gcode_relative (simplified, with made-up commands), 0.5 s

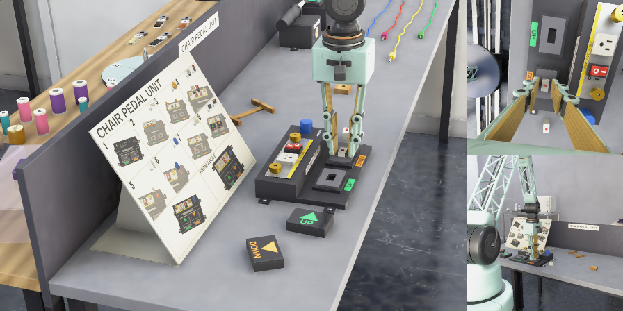R 630 166 53, 0 -1 -100, 100 0 0, 30. Camera 274 1689 864, 33 -82 -47, -94 -35 -6

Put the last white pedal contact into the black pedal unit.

G91 G1 X8.4 Y-53.2 Z27.5 A-0.2 B-0.2 C1.8 S29.8
